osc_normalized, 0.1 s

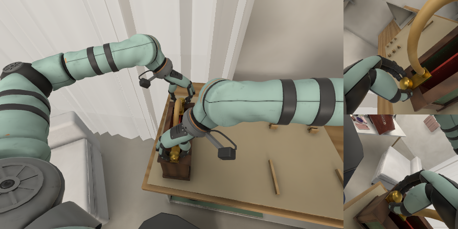R 300 138 169, 0 -1 -100, -45 89 -1, 26, tips 14 21 104, 21 59 105, 6 59 105. L 493 208 169, -1 1 -100, -44 90 1, 28, tips 12 -19 104, 21 -60 106, 5 -59 105. Base. Head 27 42. Camera 144 40 545, 56 34 -76, 45 -89 -7

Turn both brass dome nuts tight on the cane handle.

[0.000, 0.000, 0.000, -0.001, -0.002, 0.266, 0.34, 0.000, 0.000, 0.000, 0.000, 0.000, 0.000, 0.000, 0.000, 0.000, 0.000, 0.000, 0.000, 0.004, 0.007, 0.262, 0.32, 0.000, 0.000, 0.000, 0.000, 0.008, 0.000, 0.000, 0.000, 0.000, 0.000, 0.000, 0.000, 0.000, 0.000]
